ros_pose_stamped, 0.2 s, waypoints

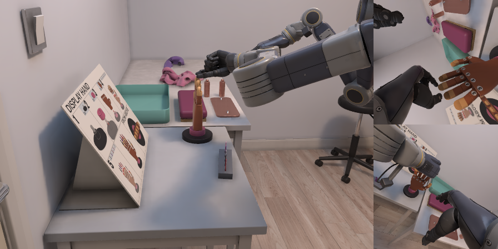R 401 -301 221, 19 5 -98, 95 25 20, 96, tips 15 -12 123, 21 106 124, 4 106 125, -13 107 122, -28 104 102. L 585 -151 227, 89 35 -30, -38 93 -2, 10, tips 14 -30 124, 15 -65 126, 7 -45 63, -10 -42 56, -22 -42 51. Base. Camera 273 883 494, 30 -87 -38, -94 -33 0
right_pose: {position: {x: 0.4011, y: -0.3014, z: 0.2205}, orientation: {x: 0.608, y: 0.788, z: 0.079, w: 0.059}}
right_gripper: {position: 0.0960}
right_thumb: {thumb_x: 0.0150, thumb_y: -0.0120, thumb_z: 0.1231}
right_index: {index_x: 0.0211, index_y: 0.1057, index_z: 0.1242}
right_middle: {middle_x: 0.0040, middle_y: 0.1063, middle_z: 0.1253}
right_ring: {ring_x: -0.0125, ring_y: 0.1067, ring_z: 0.1216}
right_little: {little_x: -0.0281, little_y: 0.1044, little_z: 0.1022}
left_pose: {position: {x: 0.5854, y: -0.1506, z: 0.2265}, orientation: {x: -0.161, y: 0.790, z: 0.105, w: 0.582}}
left_gripper: {position: 0.0098}
left_thumb: {thumb_x: 0.0142, thumb_y: -0.0303, thumb_z: 0.1240}
left_index: {index_x: 0.0151, index_y: -0.0654, index_z: 0.1257}
left_middle: {middle_x: 0.0066, middle_y: -0.0449, middle_z: 0.0626}
left_ring: {ring_x: -0.0100, ring_y: -0.0422, ring_z: 0.0561}
left_little: {little_x: -0.0219, little_y: -0.0419, little_z: 0.0508}
base: {forward: 0.0000, left: 0.0000, turn_left: 0.000}

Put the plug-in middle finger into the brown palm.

right_pose: {position: {x: 0.4011, y: -0.3016, z: 0.2206}, orientation: {x: 0.608, y: 0.788, z: 0.079, w: 0.059}}
left_pose: {position: {x: 0.5835, y: -0.1437, z: 0.2329}, orientation: {x: -0.161, y: 0.790, z: 0.105, w: 0.581}}
left_gripper: {position: 0.0112}
left_thumb: {thumb_x: 0.0143, thumb_y: -0.0293, thumb_z: 0.1239}
left_index: {index_x: 0.0151, index_y: -0.0656, index_z: 0.1257}
left_middle: {middle_x: 0.0066, middle_y: -0.0444, middle_z: 0.0661}
left_ring: {ring_x: -0.0100, ring_y: -0.0412, ring_z: 0.0591}
left_little: {little_x: -0.0218, little_y: -0.0409, little_z: 0.0533}
base: {forward: 0.0000, left: 0.0001, turn_left: 0.000}
